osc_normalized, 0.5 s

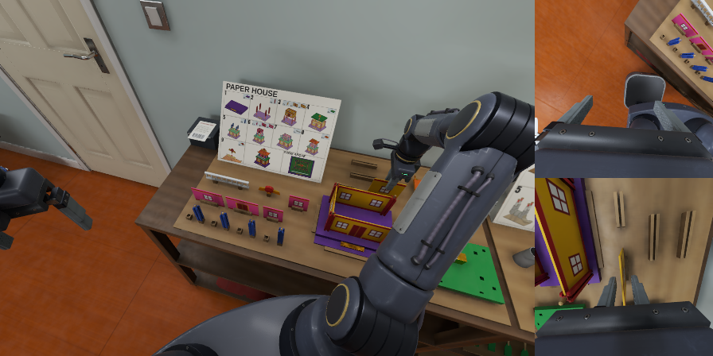R 400 -552 96, -1 0 -100, 84 -54 -1, 26. L 324 277 362, 0 0 -100, 0 -100 0, 110. Base. Camera 45 -23 726, 60 -18 -78, -29 -96 0

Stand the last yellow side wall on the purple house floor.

[-0.002, -0.001, -0.055, 0.000, 0.000, 0.000, 1.00, 0.000, 0.000, 0.000, 0.000, 0.000, 0.000, -1.00, 0.000, 0.000, 0.000]
